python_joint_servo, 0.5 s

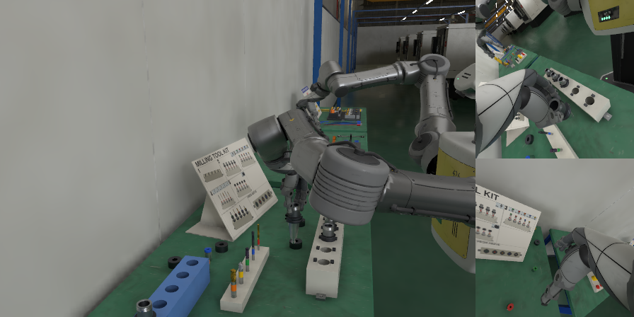R joints 46 132 -43 122 89 -66 71, 432 -625 330, -1 0 -100, 66 -75 -1, 104, tips 9 -10 133, 25 112 135, 7 113 135, -11 113 131. L joints 95 47 -67 109 129 -67 -42, 503 -23 227, 0 1 -100, 52 86 1, 23, tips 15 -31 134, 25 -70 135, 6 -70 135, -11 -46 60. Torso joints 683. Base. Camera 553 1002 627, 9 -96 -25, -100 -9 -2
right.servo_j([0.795, 2.303, -0.758, 2.134, 1.550, -1.144, 1.239])
right.gripper.move(0.104)
right.move_thumb(0.009, -0.010, 0.133)
right.move_index(0.025, 0.112, 0.135)
right.move_middle(0.007, 0.113, 0.135)
right.move_ring(-0.011, 0.113, 0.131)
left.servo_j([1.654, 0.819, -1.174, 1.895, 2.243, -1.166, -0.737])
left.gripper.move(0.023)
left.move_thumb(0.015, -0.031, 0.134)
left.move_index(0.025, -0.070, 0.135)
left.move_middle(0.006, -0.070, 0.135)
left.move_ring(-0.011, -0.046, 0.060)
torso.move(0.683)
base.move(0.000, 0.000, 0.000)

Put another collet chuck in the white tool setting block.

right.servo_j([0.795, 2.303, -0.755, 2.136, 1.550, -1.146, 1.241])
left.servo_j([1.666, 0.639, -1.159, 1.975, 2.267, -1.179, -0.825])
left.gripper.move(0.008)
left.move_thumb(0.015, -0.052, 0.127)
left.move_index(0.024, -0.061, 0.132)
left.move_middle(0.006, -0.061, 0.131)
